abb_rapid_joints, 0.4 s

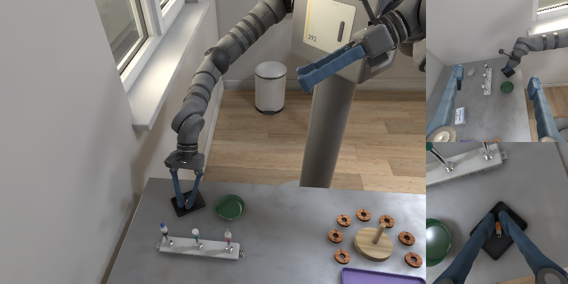R joints 63 5 -69 56 -143 69 -14, 716 59 821, 38 34 -86, 66 -75 0, 8. L joints 45 65 -2 141 -127 98 -26, 451 236 1236, 74 -46 -50, -66 -64 -38, 124. Camera 897 621 1583, -35 -65 -67, -83 55 -9
T_ROB_R: MoveAbsJ [63.2,5.2,-69.4,55.8,-143.2,68.5,-13.5], vmax, fine, tool0;
T_ROB_R: g_MoveTo 7.8;
T_ROB_L: MoveAbsJ [45.5,64.5,-1.8,141.4,-126.9,97.5,-25.8], vmax, fine, tool0;
T_ROB_L: g_MoveTo 124.0;

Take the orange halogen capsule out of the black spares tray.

T_ROB_R: MoveAbsJ [64.3,5.9,-69.7,57.7,-143.2,70.3,-12.9], vmax, fine, tool0;
T_ROB_R: g_MoveTo 0.1;
